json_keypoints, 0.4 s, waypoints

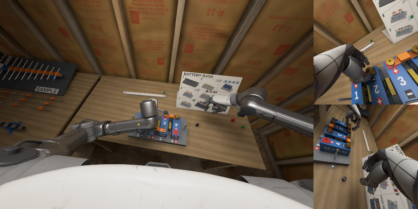R 505 -301 193, 1 0 -100, 55 83 1, 29, tips 15 28 134, 26 73 135, 7 73 135, -11 44 71. L 496 56 141, -1 -1 -100, -100 -5 1, 27, tips 15 -29 134, 26 -73 135, 7 -73 135, -11 -44 71. Base. Head 5 55. Camera 126 5 762, 57 5 -82, 9 -100 0
{"right": {"points": [504.6, -301.4, 313.4, 492.0, -321.2, 193.2, 518.9, -280.8, 193.5], "thumb": [14.9, 28.3, 134.4], "index": [25.7, 73.1, 135.2], "middle": [6.6, 73.0, 135.2], "ring": [-10.9, 43.6, 71.2]}, "left": {"points": [497.2, 57.4, 261.3, 472.7, 54.6, 141.5, 520.1, 57.1, 141.2], "thumb": [15.0, -28.9, 133.8], "index": [25.9, -72.5, 135.0], "middle": [6.5, -72.7, 135.1], "ring": [-10.6, -43.6, 71.1]}, "base": [0.0, 0.0, 0.000], "head": [0.093, 0.961]}

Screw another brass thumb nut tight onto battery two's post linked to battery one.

{"right": {"points": [504.5, -301.3, 313.1, 492.0, -321.2, 192.9, 518.9, -280.9, 193.2], "thumb": [15.1, 28.3, 134.4], "index": [26.0, 73.4, 135.7], "middle": [6.4, 73.6, 135.2], "ring": [-11.0, 43.6, 70.4]}, "left": {"points": [495.4, 55.6, 247.9, 476.4, 49.3, 127.8, 514.9, 61.9, 127.9], "thumb": [16.0, -31.9, 133.8], "index": [25.9, -68.5, 135.0], "middle": [6.5, -68.7, 135.1], "ring": [-10.6, -43.6, 71.2]}, "base": [-0.1, -0.1, 0.000], "head": [0.095, 0.961]}
